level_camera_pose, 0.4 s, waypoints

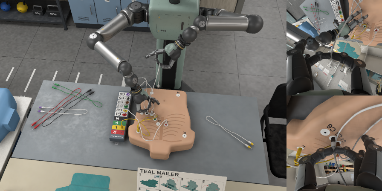R -3 1447 953, 38 87 -31, 65 -1 76, 1, tips 0 -11 129, 23 77 145, 0 8 131, -23 78 145. L 61 1161 1056, -68 68 -27, 69 46 -55, 0, tips 0 2 126, 23 -78 145, 0 -13 127, -23 -77 145. Base. Camera 1571, -2 81 59, 100 2 0
R499862488538587469565499576001t500500500i500500500m500500500r500500500 L515790514432568473569546445000t500500500i500500500m500500500r500500500 B500500500

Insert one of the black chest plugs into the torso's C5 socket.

R499866488538588470565498576000t500523480m500465465 Lt500492495i500499500m500514493r500500499
